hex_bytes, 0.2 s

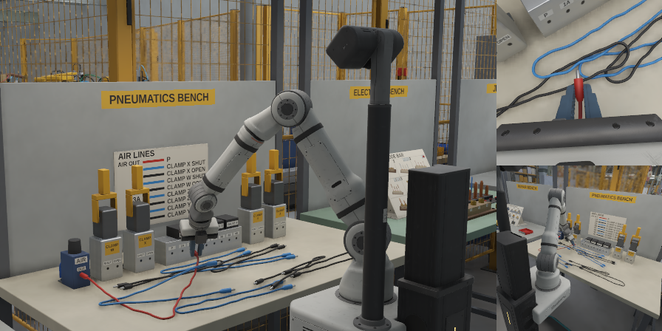R -160 551 1896, -13 87 48, 96 -1 29, 12. Base. Camera 633, 0 15 99, 100 0 0

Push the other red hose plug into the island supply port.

8DB7E98838DB80667EFFF800800800
